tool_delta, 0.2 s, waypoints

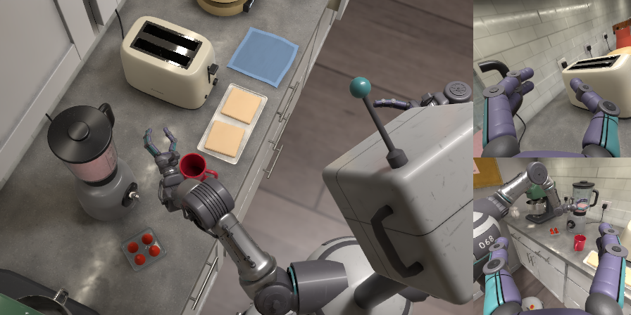R 373 1108 581, -94 7 -33, -33 -5 94, 83, tips 0 -50 96, 8 49 97, -8 49 97. L -161 1233 608, -32 -19 93, 81 46 37, 35, tips 0 23 96, 8 -23 97, -8 -23 97. Camera 1519, 3 92 40, 100 -3 0

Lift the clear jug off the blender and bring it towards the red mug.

R500500500 L509508523519503490501t500500500i500500500m500500500
